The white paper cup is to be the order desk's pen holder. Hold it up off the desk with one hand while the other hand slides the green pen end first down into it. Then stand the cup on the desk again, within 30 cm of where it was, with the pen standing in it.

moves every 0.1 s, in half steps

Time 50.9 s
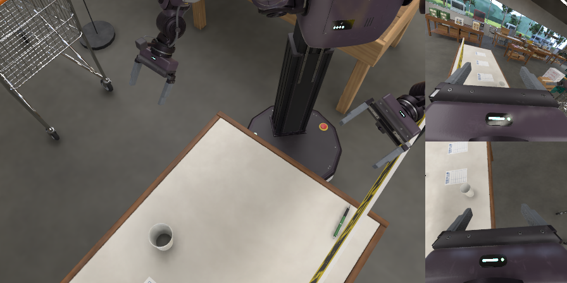C562 R440744420459573446423504564110e509640428 L572702353417507445445476580110e674744429

R502498504 L502498504
R503500501 L506500508
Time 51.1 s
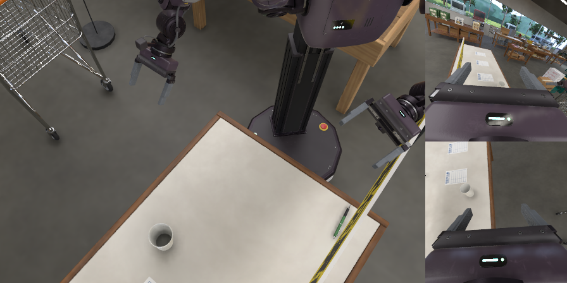C562 R440744420459573446423504564110e509640428 L572702353417507445445476580110e674744429

R502504495 L510504515503498496495
R505510487500498500500 L518514531506494495500
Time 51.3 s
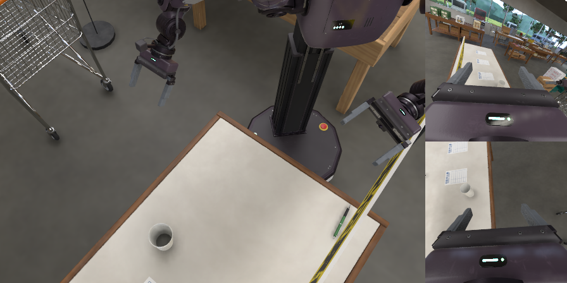C562 R440745419459573446423505564110e509641427 L573702355418510444443476579105e675744429

R505516479 L524522548509490491493
R505524471498496501500 L530534565512486488500
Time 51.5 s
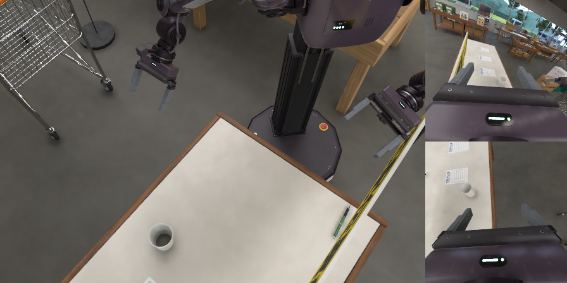C562 R440747416460573445422505563110e509642426 L576706361421515441439475575098e678745432

R505532460499494503500 L534544577514484484492
R505538451499494503500 L530558583515484481500
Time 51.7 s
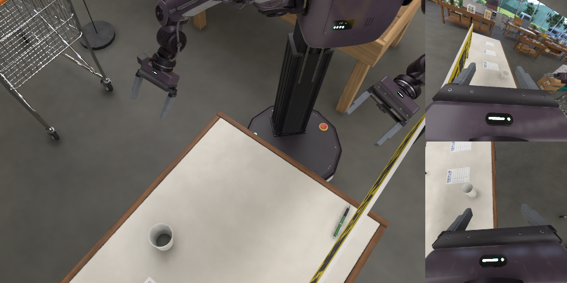C562 R441752411461573444421504561110e508643425 L580711369426523437433475570090e682745435

R507542443498492501500 L525568581515486481492
R508546440500492500500 L515578575514486484500e513514527
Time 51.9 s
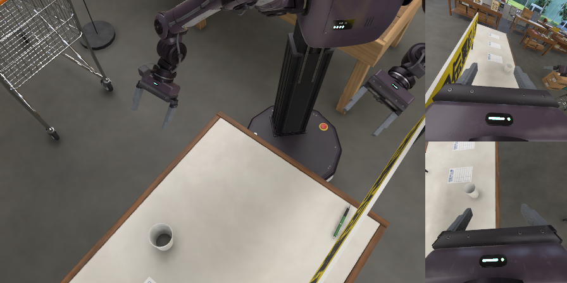C562 R441757404463573442419504558110e507646422 L582719378431531434427476565082e686745438

R508546440501492502500 L508586565513486485492e503524532
R508544440499490503500e485526483 L501594555511488486500e503530546
